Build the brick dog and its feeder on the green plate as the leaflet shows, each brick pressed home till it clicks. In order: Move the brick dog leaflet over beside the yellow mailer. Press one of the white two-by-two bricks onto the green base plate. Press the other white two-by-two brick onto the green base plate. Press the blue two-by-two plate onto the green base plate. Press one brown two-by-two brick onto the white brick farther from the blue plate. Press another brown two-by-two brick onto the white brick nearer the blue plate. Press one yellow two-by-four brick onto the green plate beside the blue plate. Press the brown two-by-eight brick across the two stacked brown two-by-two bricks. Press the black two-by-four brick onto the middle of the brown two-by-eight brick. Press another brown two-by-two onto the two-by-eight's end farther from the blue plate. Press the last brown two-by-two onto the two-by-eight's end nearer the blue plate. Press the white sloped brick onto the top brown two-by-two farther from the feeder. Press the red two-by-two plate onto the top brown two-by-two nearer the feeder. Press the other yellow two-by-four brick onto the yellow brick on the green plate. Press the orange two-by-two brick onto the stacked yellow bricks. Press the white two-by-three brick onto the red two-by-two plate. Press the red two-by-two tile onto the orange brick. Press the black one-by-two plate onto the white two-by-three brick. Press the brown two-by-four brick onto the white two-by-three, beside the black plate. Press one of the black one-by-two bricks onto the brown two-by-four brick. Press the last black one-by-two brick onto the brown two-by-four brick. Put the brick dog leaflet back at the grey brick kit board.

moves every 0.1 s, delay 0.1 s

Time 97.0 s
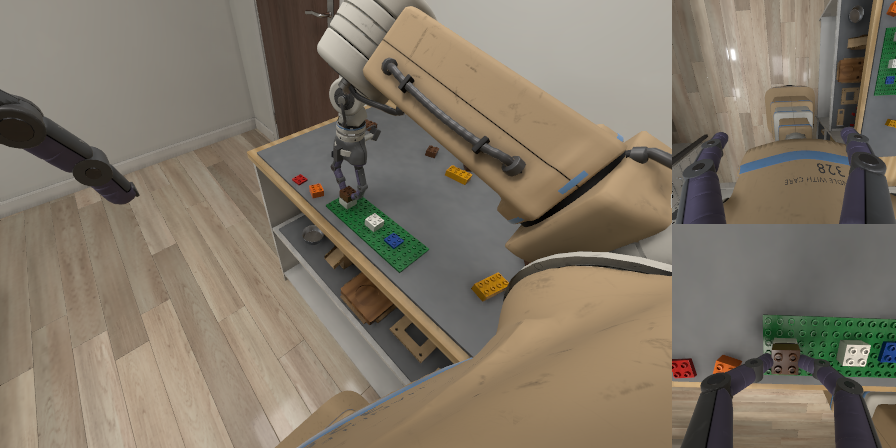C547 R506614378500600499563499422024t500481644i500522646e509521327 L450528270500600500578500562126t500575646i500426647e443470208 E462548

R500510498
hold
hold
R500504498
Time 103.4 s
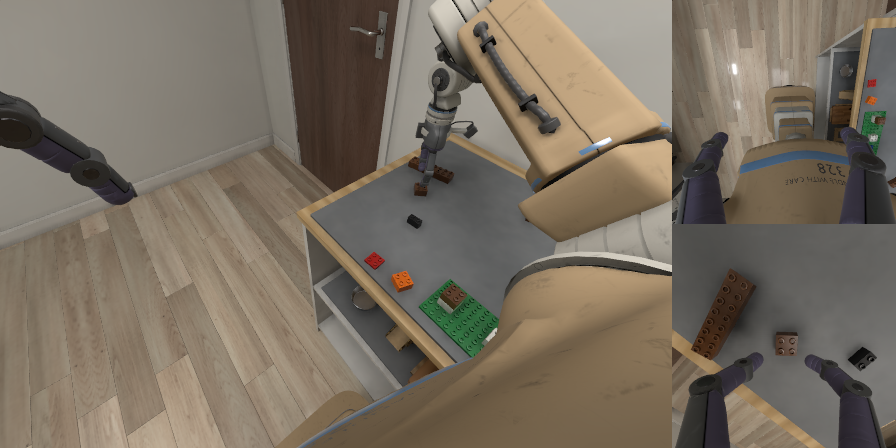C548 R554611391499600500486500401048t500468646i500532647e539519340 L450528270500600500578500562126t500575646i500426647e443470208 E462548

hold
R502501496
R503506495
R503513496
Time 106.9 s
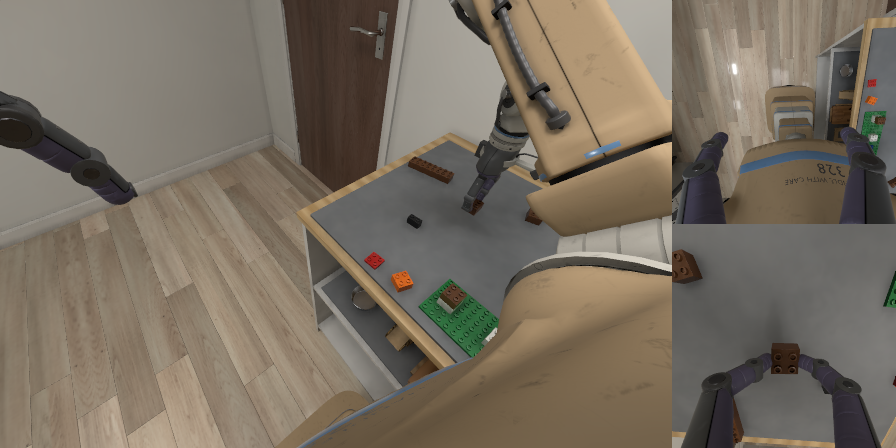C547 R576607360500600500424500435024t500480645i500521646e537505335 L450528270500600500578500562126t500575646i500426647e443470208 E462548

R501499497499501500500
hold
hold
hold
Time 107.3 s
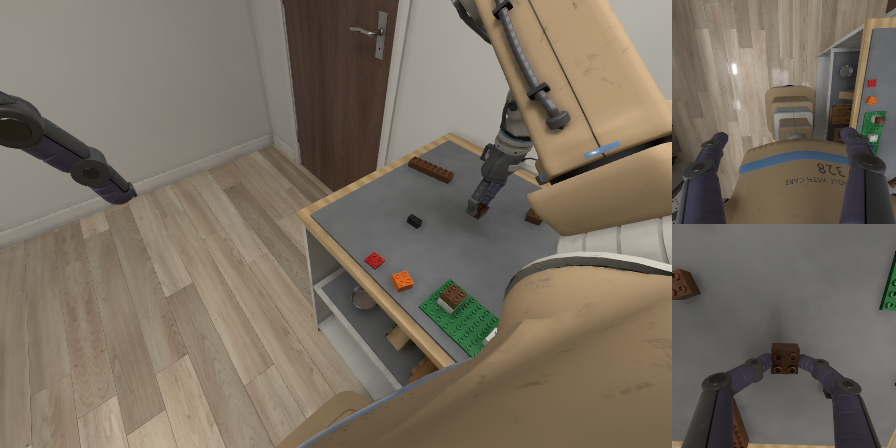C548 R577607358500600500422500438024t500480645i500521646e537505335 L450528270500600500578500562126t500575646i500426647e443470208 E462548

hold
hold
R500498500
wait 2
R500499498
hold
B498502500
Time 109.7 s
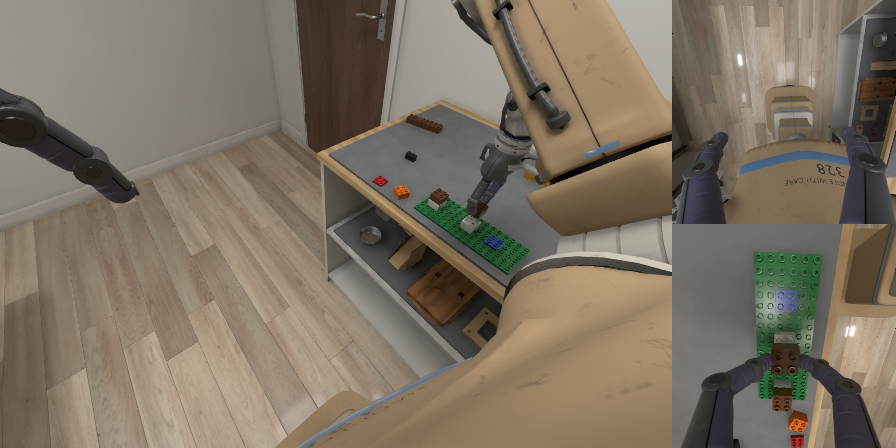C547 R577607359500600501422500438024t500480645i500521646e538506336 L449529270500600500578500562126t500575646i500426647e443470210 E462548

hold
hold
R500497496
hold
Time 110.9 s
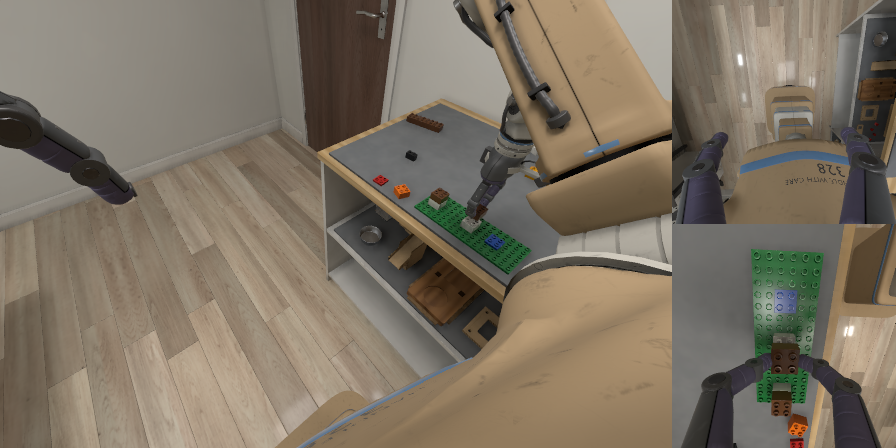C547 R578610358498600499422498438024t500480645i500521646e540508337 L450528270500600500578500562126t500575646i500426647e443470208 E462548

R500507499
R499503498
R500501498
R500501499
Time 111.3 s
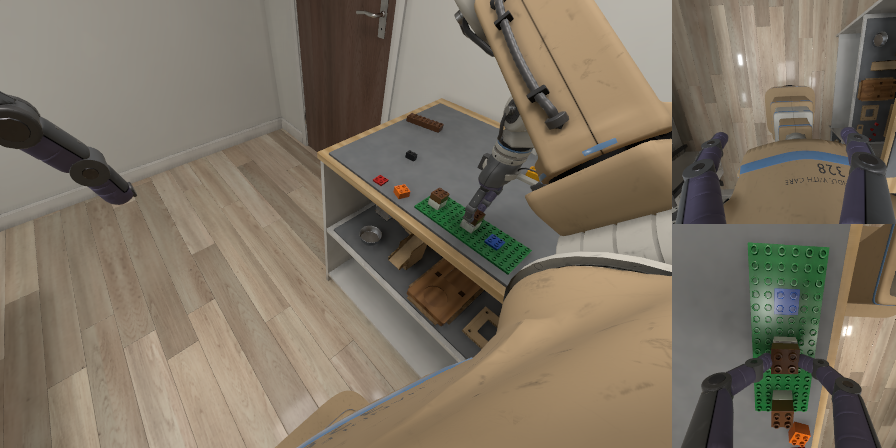C548 R578613358498600499422497438024t500480645i500521646e541509338 L449528270500600500578500562126t500575646i500426647e443470208 E462548

hold
Rt500531484
hold
hold
R500503499
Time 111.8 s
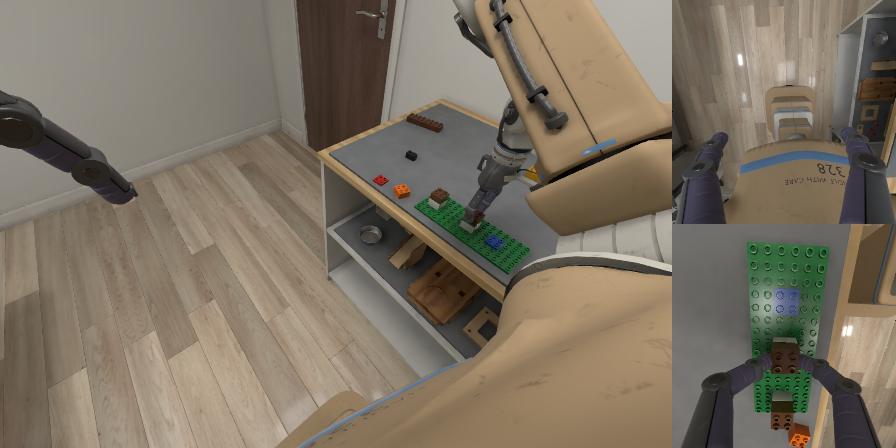C547 R578614358498600499422498438024t500480645i500521646e541510338 L450528270500600500578500562126t500575646i500426647e443470209 E462548

R500507499
R500509499
R500509499
R500509499t500532482i500453470
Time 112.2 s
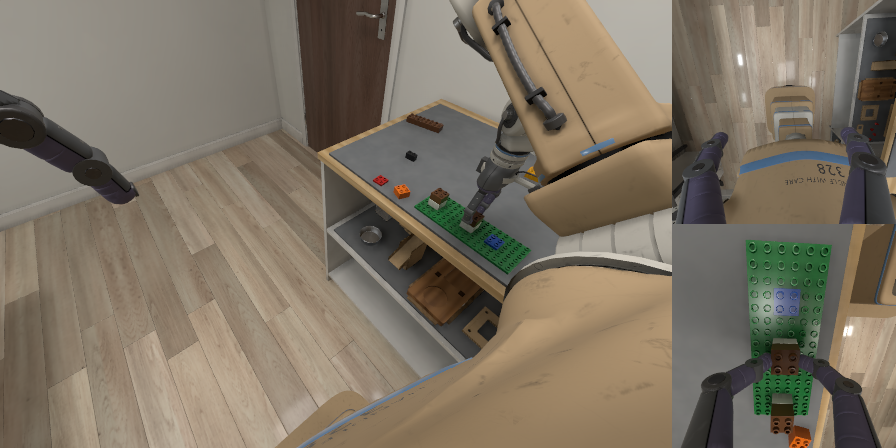C547 R578615359498600499422498437024t500481645i500521646e541511339 L450529270500600500578500562126t500575646i500426647e443470209 E462548

R500508499
R500503499
R500498499
R500498499
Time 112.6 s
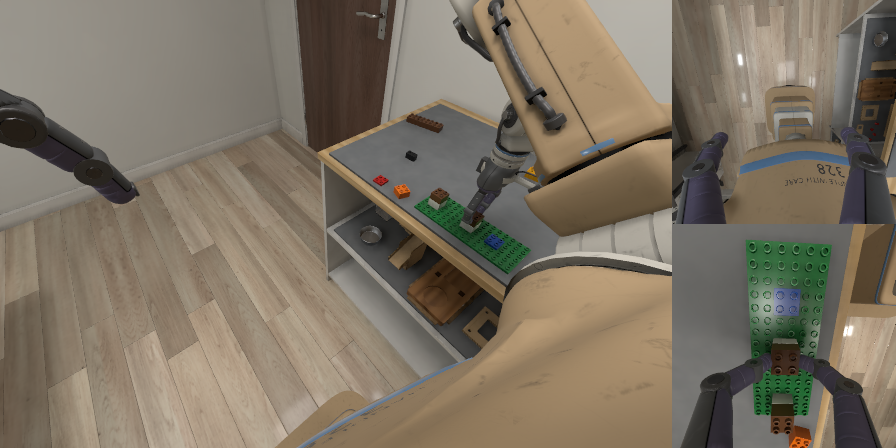C547 R578615359498600499422498438024t500481644i500521646e541511339 L450529270500600500578500562126t500575646i500426647e443470209 E462548

hold
hold
hold
R500498498t500525489i500462481
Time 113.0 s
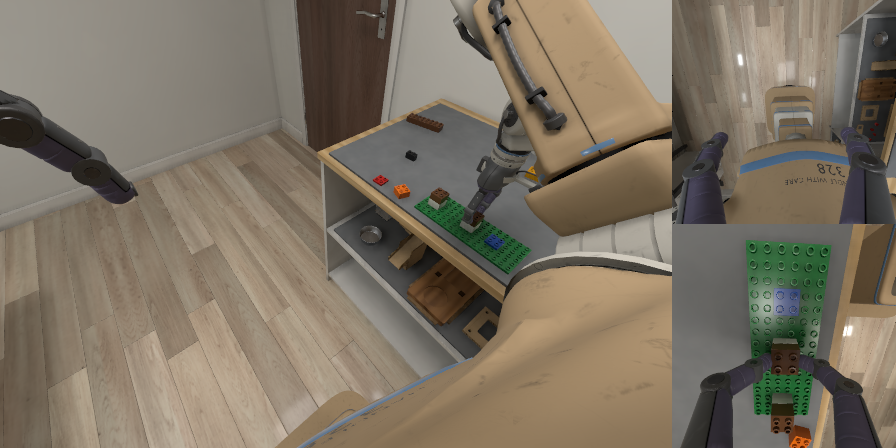C547 R578615358498600499422498438024t500481644i500521646e541511338 L450528270500600500578500562126t500575646i500426647e443470209 E462548

Rt500509497i500486496
R500497499t500499500i500501500
R500496499t500497500i500503500
R500490498t500496500i500504500
R502484496t500482501i500516500
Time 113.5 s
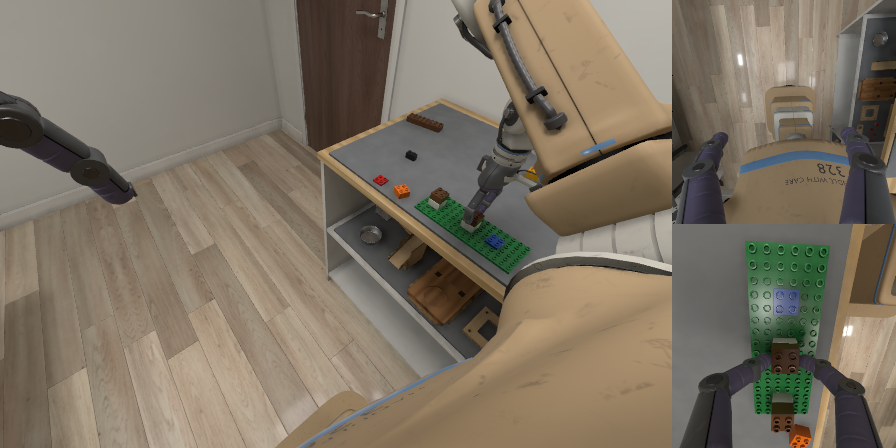C548 R578614358498600499422498438030t500477645i500524646e541510338 L450528270500600500578500562126t500575646i500426647e443470208 E462548

R513486488500502500500t500474501i500524500
R526491478500504500500t500479500i500520500
R536496470500505500500t500489500
R542498466500506499500
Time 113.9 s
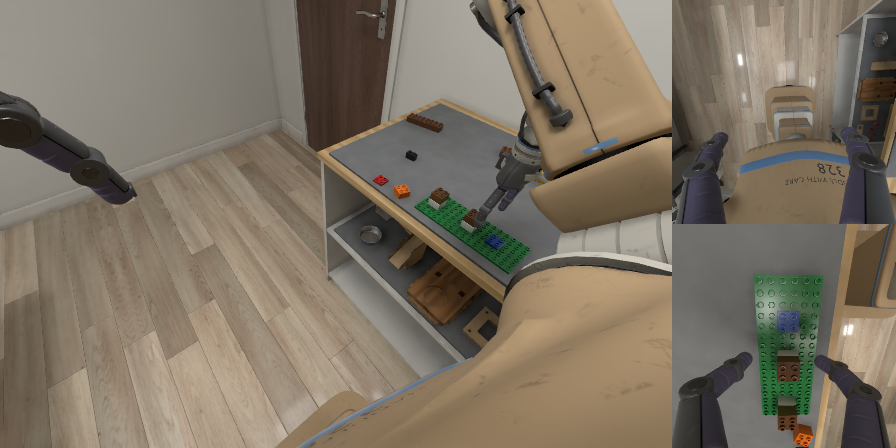C547 R586609352498600499420498441075t500454646i500545647e544507337 L450528270500600500578500562126t500575646i500426647e443470208 E462548

R543499465500506499500
R543499464500506499500
R543498464500506499500
R543498464500506499500e542503495
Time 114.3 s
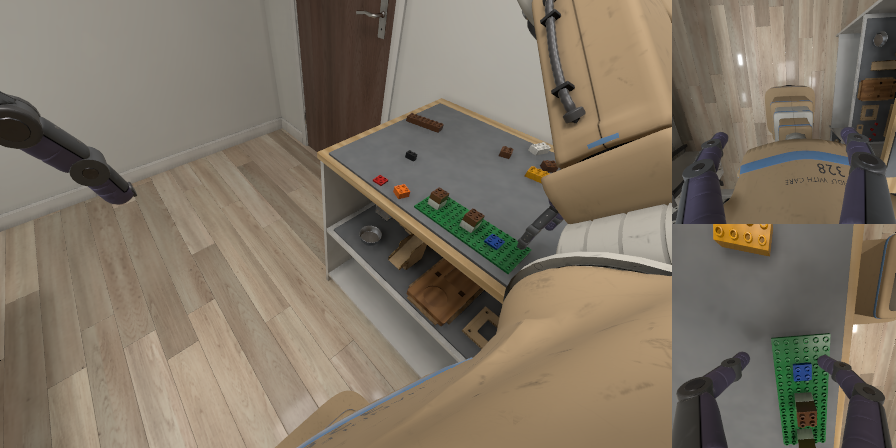C547 R607609336498600500414499449079t500452646i500547647e562509338 L449528270500600500578500562126t500575646i500426647e442470208 E462548

R542499465500506499500
R543499464500506499500
R539499467500505499500
R532500472500505499500
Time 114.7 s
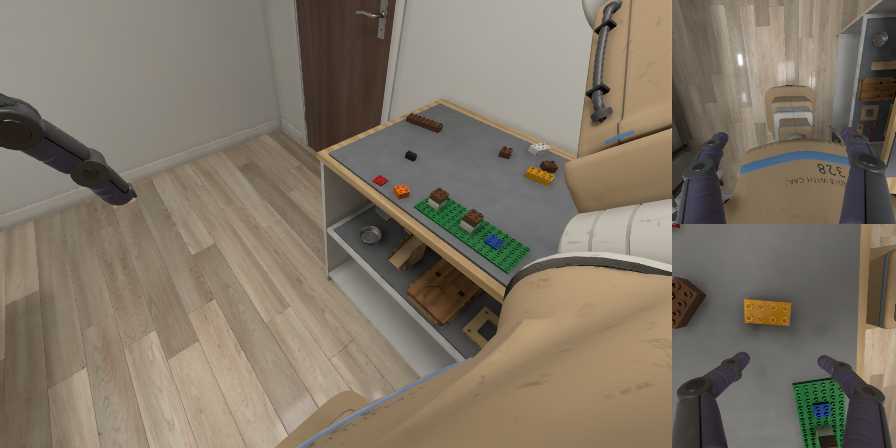C547 R624610322499600500410499456079t500452646i500547646e580511334 L449529270500600500578500562126t500575646i500426647e442470209 E462548

R522502481
R513504489500502499500
R506502495
hold
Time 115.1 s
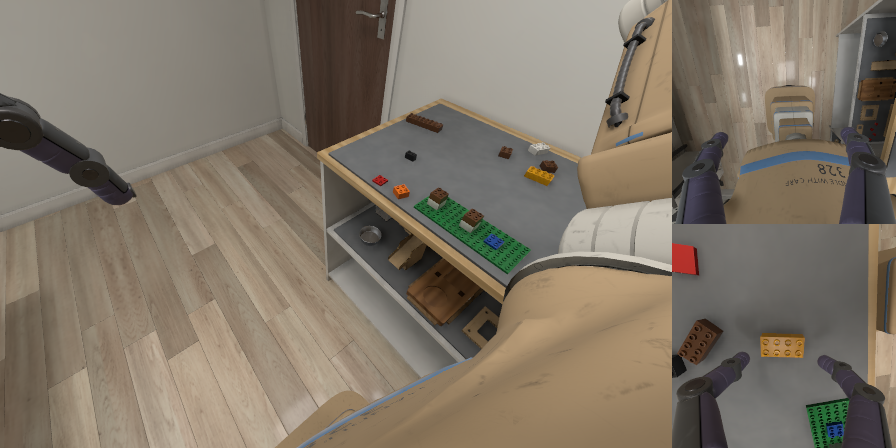C547 R631611317500600500409499460079t500452646i500547646e586514332 L449529270500600500578500562126t500575646i500426647e442470209 E462548

hold
hold
R500503498501499500500
R500508499
R500514499
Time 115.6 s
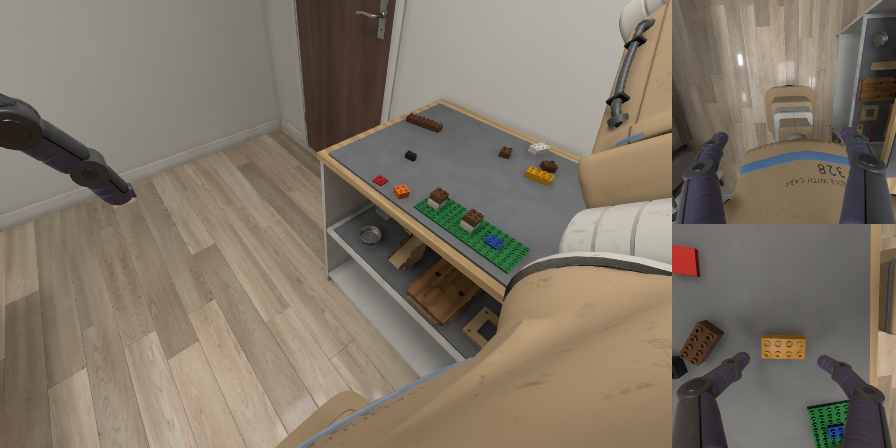C547 R631613316500600500409500459079t500452646i500547646e588515332 L449529270500600500578500562126t500575646i500426647e442470209 E462548

R500518499500499500500
R500515498
R500509499
R500503499
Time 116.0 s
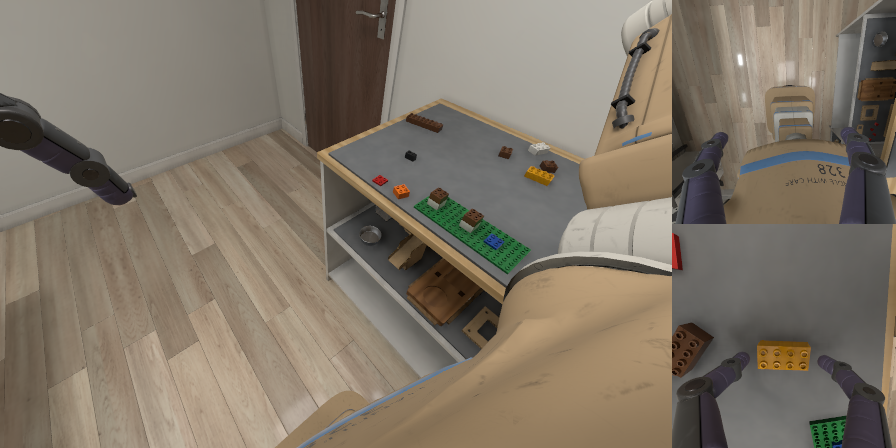C547 R631619316499600500409500458079t500452646i500547646e590518332 L449529270500600500578500562126t500575646i500426647e442470209 E462548

hold
hold
Rt500506500i500495500
R499499499
Ri500495500
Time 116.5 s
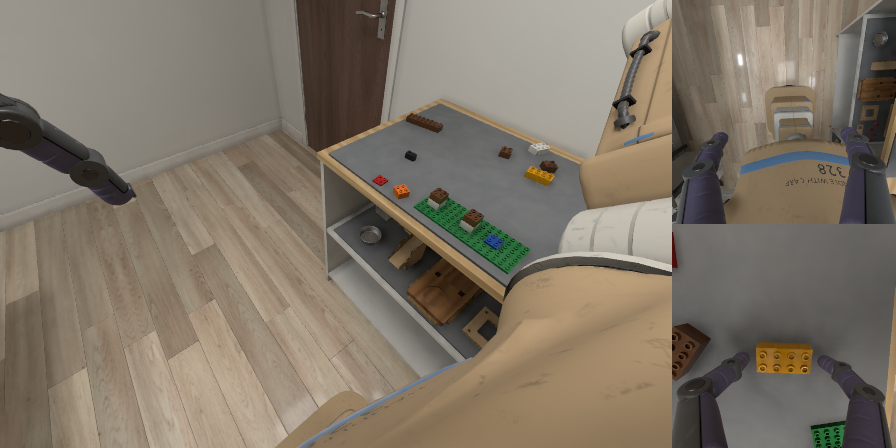C547 R631620317500600500409500458077t500453646i500547646e590518332 L449529270500600500578500562126t500575646i500426647e442470209 E462548

Rt500504500i500495500
Rt500504500i500495500
Rt500504500i500495500
Rt500505500i500495500
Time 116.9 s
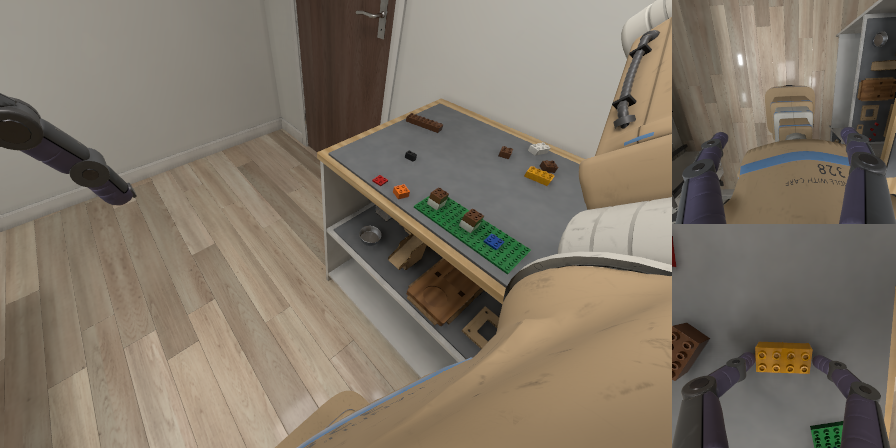C547 R631620317500600500409500458065t500459646i500541646e590518332 L449529270500600500578500562126t500575646i500426647e442470209 E462548

Rt500501500i500495500
Rt500513498i500481497
Rt500527493i500462488
Rt500538486i500449477
Rt500537487
R499495499t500538486i500448476
R498488499
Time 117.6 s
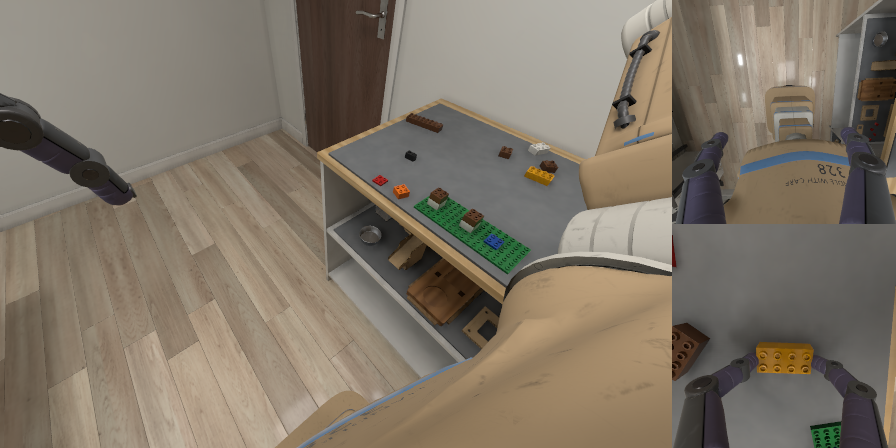C547 R631620317500600500409500458056t500464646i500537646e590518332 L449529270500600500578500562126t500575646i500426647e442470209 E462548

R489485505500498500500
R476486513500495500500
R464490520500493500500
R457494524500492500500
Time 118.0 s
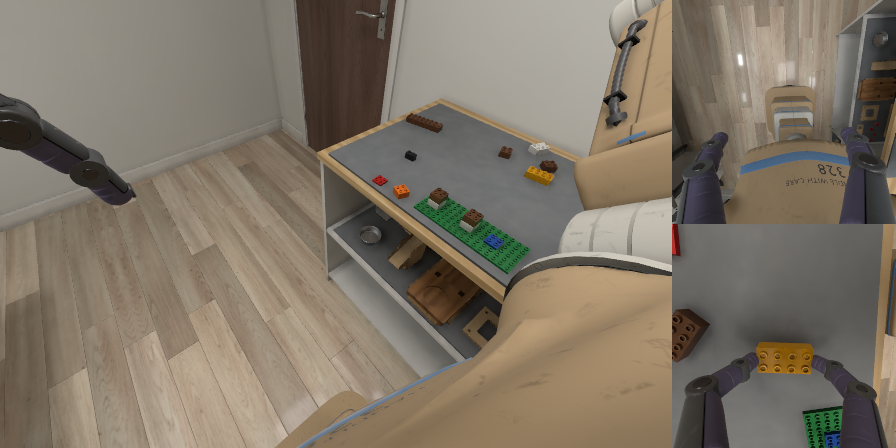C547 R626616320500600500411500455056t500464646i500537646e583514334 L449529270500600500578500562126t500575646i500426647e442470209 E462548

R453497526500492500500
R452498526500492501500
R456498524500492501500
R460499522500493501500
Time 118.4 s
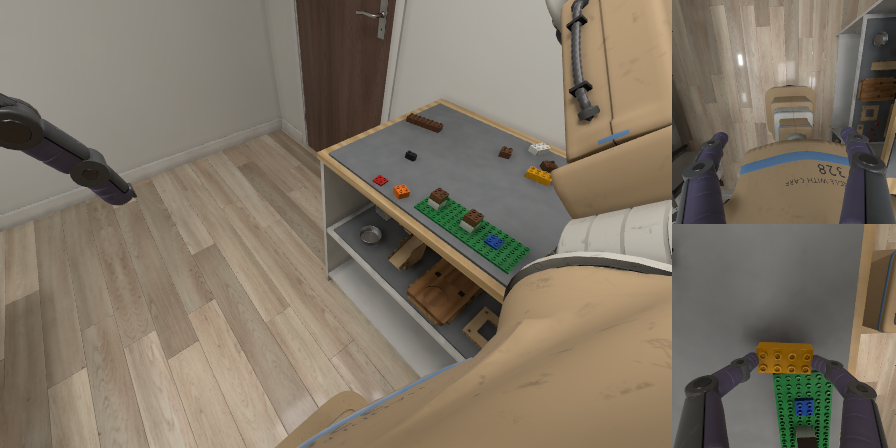C547 R605615332500600500417500444056t500464646i500537646e560509338 L449529270500600500578500562126t500575646i500426647e442470208 E462548

R469500517500494501500
R480501510
R490501504501498500500
R496500501
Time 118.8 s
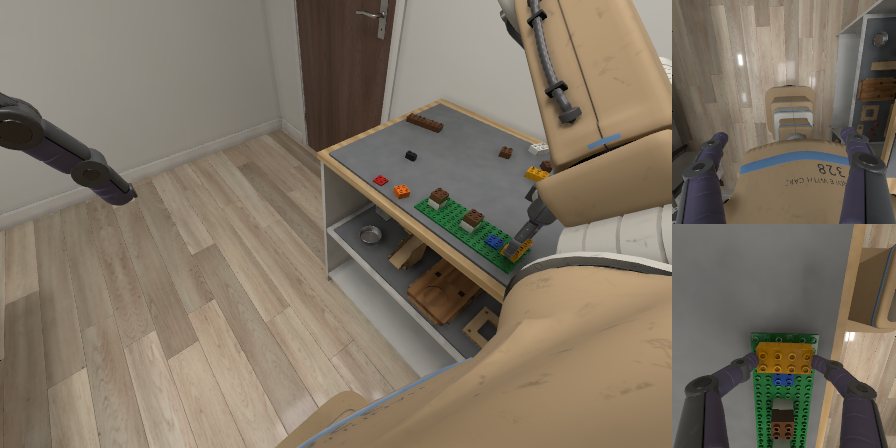C547 R594615338500600500421500438056t500464646i500537646e553509339 L449529270500600500578500562126t500575646i500426647e443470208 E462548

hold
hold
R501501500
R501503502
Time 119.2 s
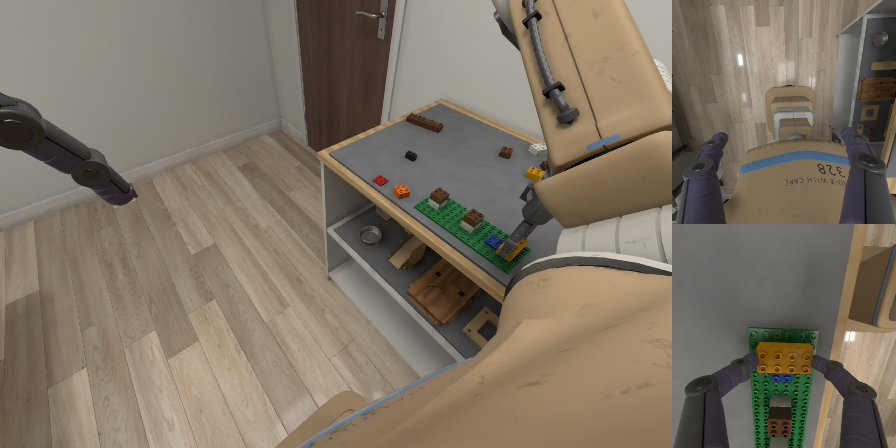C547 R593616339500600500422500437056t500464646i500537646e551509339 L449529270500600500578500562126t500575646i500426647e442470208 E462548

R501503501499500500500
hold
R500500499
R499500499
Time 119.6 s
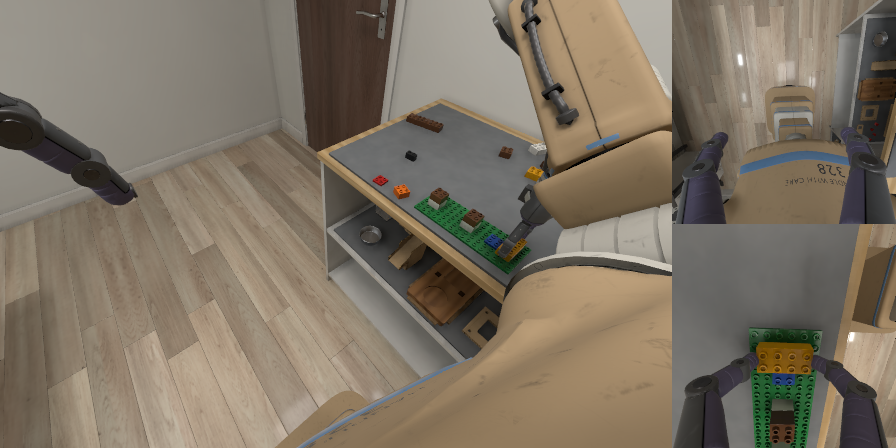C548 R593617340500600499422500437056t500464646i500537646e552511339 L449529270500600500578500562126t500575646i500426647e442470208 E462548

R499500499
R500500499
R500500499
R500501499
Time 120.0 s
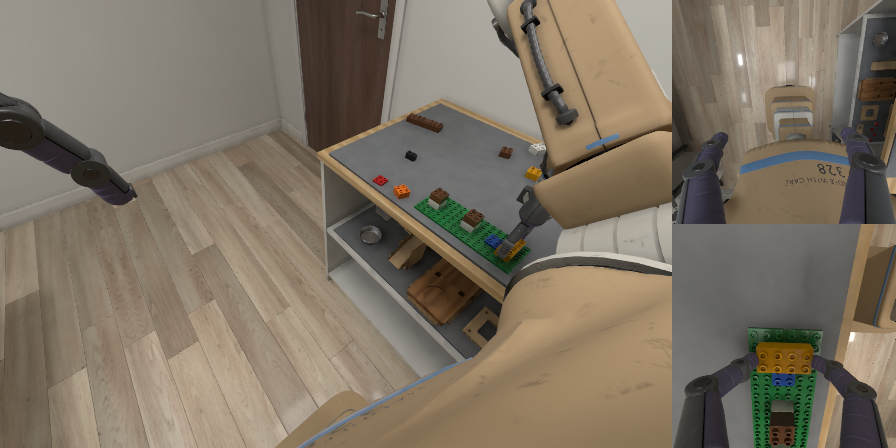C547 R593618340500600499422500437056t500464645i500537646e552511340 L449529270500600500578500562126t500575646i500426647e442470208 E462548

hold
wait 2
R500504499
R500508499
R499512498
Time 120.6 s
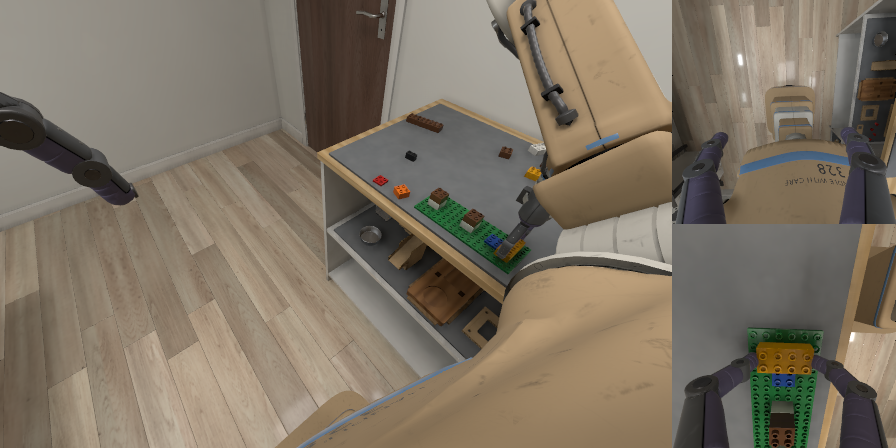C547 R593619340500600500422500437056t500464645i500537646e552512340 L449529270500600500578500562126t500575646i500426647e443470209 E462548

R500514498
R499512499
R499510499
R499503499500500501500e503499499
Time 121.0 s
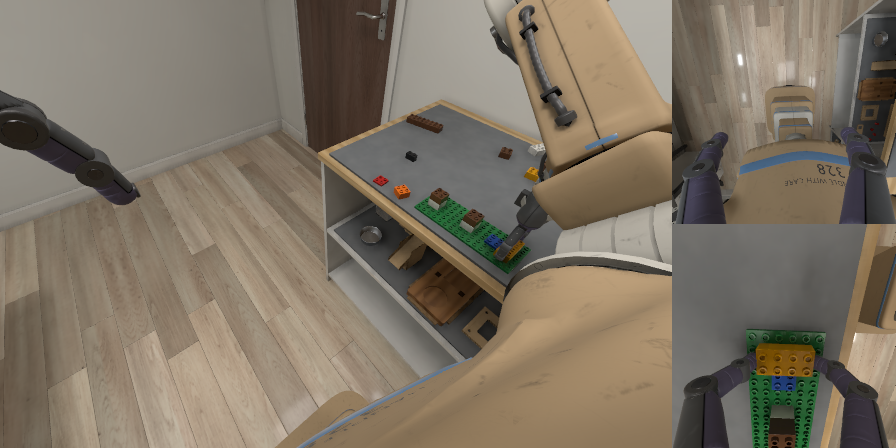C547 R594620341501600500422500437056t500465645i500537645e553513341 L450529270500600500578500562126t500575646i500426647e443470210 E462548

R499497499
R499497498
hold
hold
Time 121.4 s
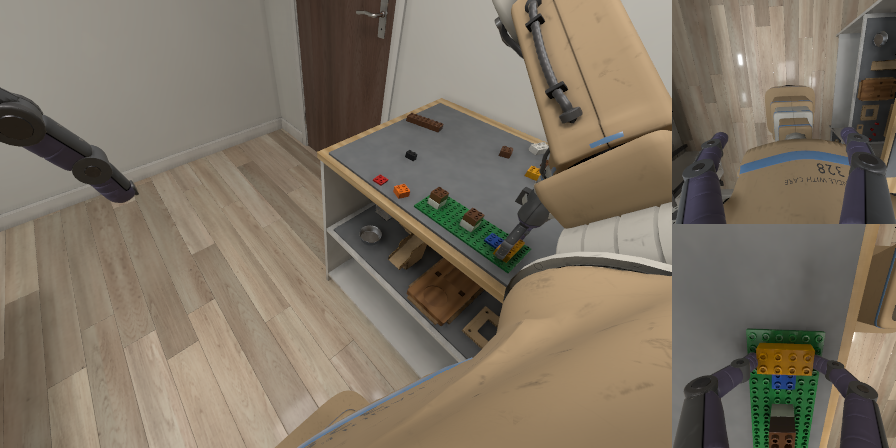C547 R593619340500600500422500437056t500465645i500537646e553511340 L450528270500600500578500562126t500575646i500426647e443470209 E462548

hold
hold
R500498499
Rt500519496i500471493
R500497499t500499500i500499500
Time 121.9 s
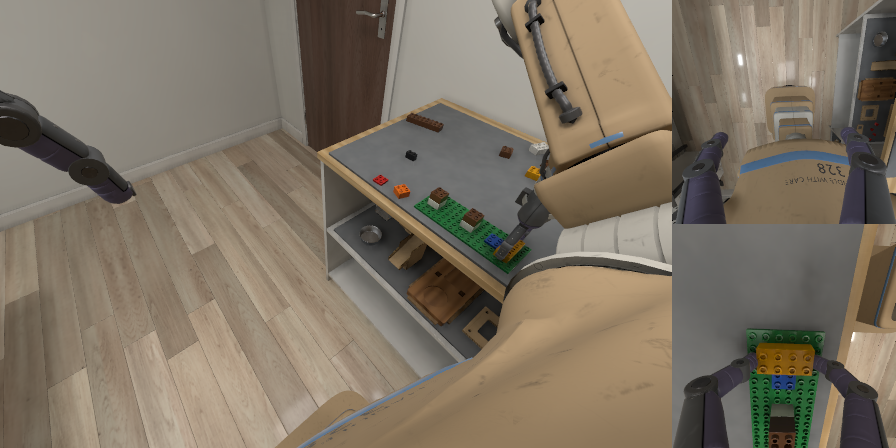C547 R593619340500600500422500437057t500464645i500537646e553511340 L449528270500600500578500562126t500575646i500426647e443470208 E462548

Rt500498500i500502500
R500497499t500496500i500504500
R500493499t500491500i500508500
R500486498t500490500i500509500
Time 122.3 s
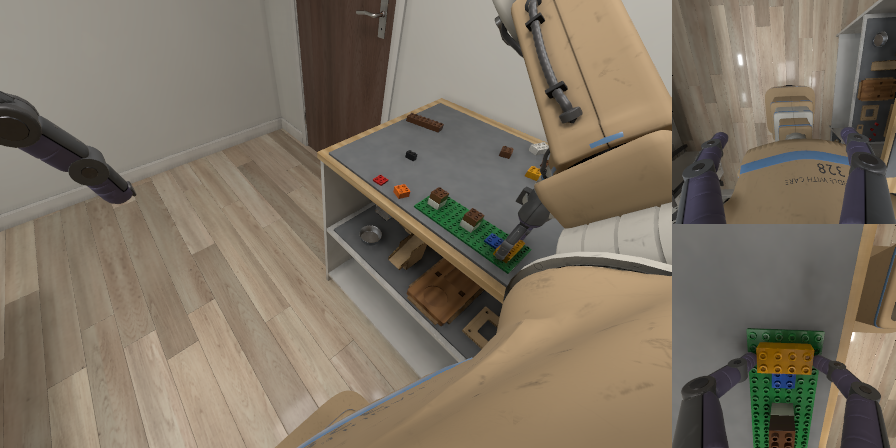C547 R593619340500600500422500437064t500461645i500541646e553511339 L449528270500600500578500562126t500575646i500426647e443470208 E462548

R499478504500499500500t500494500i500505500
R497471514500497500500
R494472527500496500500t500500501
R491479541500495500500
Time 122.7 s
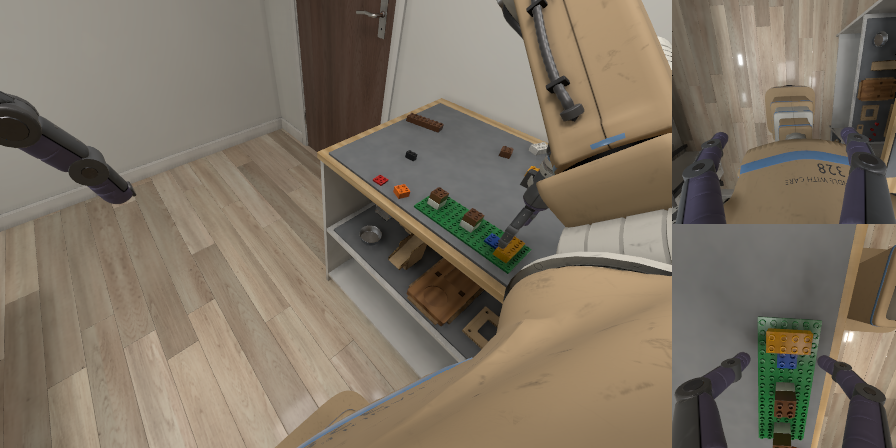C547 R592608346500600500424500434078t500453645i500547646e549504336 L449528270500600500578500562126t500575646i500426647e443470208 E462548

R490488550500495500500
R490494553501495500500
R489498553501495500500
R489501552501495501500
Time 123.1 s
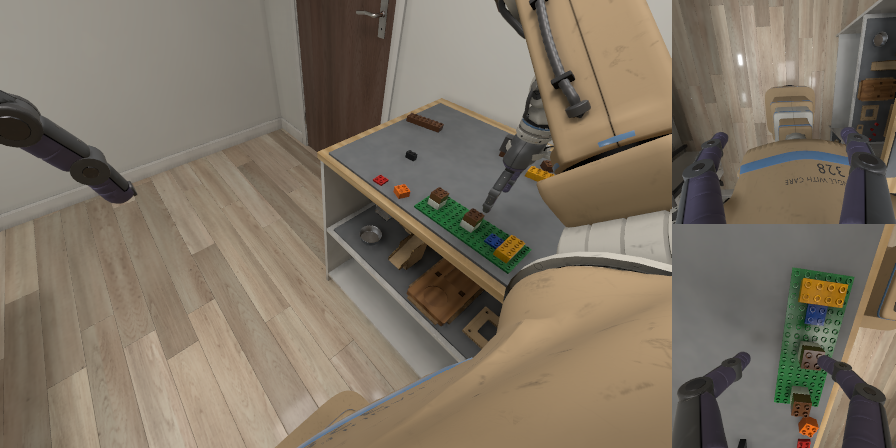C548 R588605366500600499429499430078t500453646i500547646e549505336 L450528270500600500578500562126t500575646i500426647e443470208 E462548

R490504549501495501500
R491507544501495500500
R494510531501496500500
R496511518
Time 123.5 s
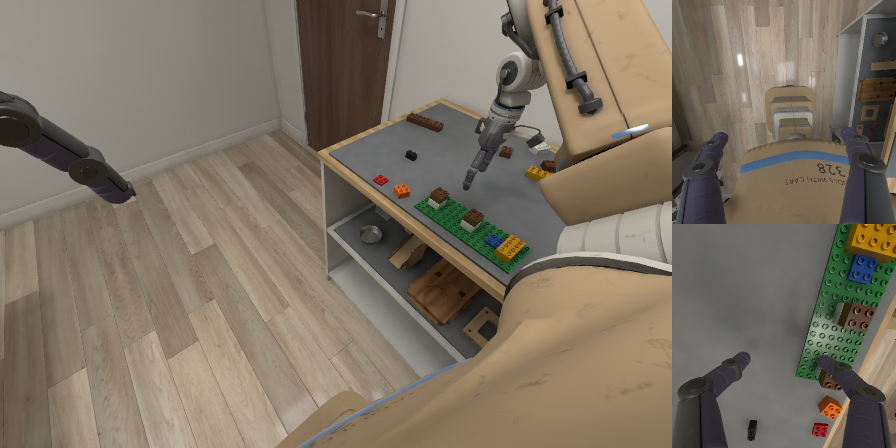C548 R583608386500600499434499424078t500453646i500547646e556512340 L449528270500600500578500562126t500575646i500426647e443470208 E462548

R498509507502499500500
R499503501
hold
hold
